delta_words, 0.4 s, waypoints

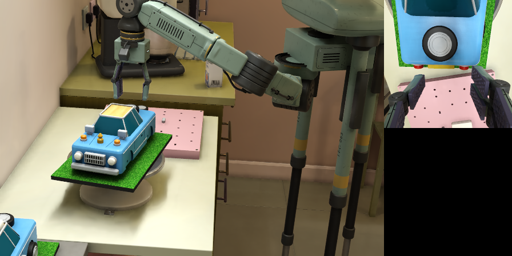R -137 584 1644, 0 100 0, -98 0 22, 64. Base. Camera 1662, 2 38 92, 100 -5 0

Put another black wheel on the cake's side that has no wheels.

R right 1 down 50 away 145 ccw 3
